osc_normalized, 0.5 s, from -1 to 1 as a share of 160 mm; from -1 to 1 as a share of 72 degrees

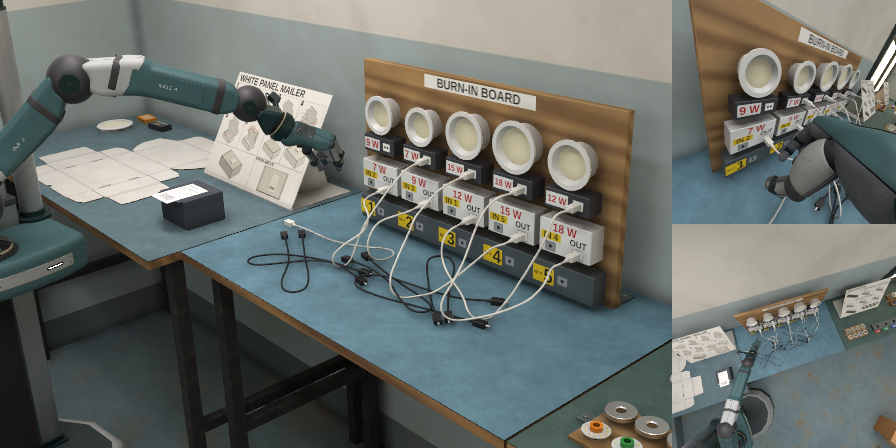R 468 629 175, -14 47 -87, 91 40 8, 15, tips 15 26 124, 15 68 125, 7 44 74. Base. Camera 1833 -668 802, -67 64 -38, 71 71 -5

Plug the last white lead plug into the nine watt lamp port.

[-0.590, -0.032, -0.382, -0.271, -0.333, 0.509, 0.69, 0.000, 0.000, 0.000, 0.000, 0.000, 0.000, 0.000, 0.000, 0.000, 0.000, 0.000, 0.000]
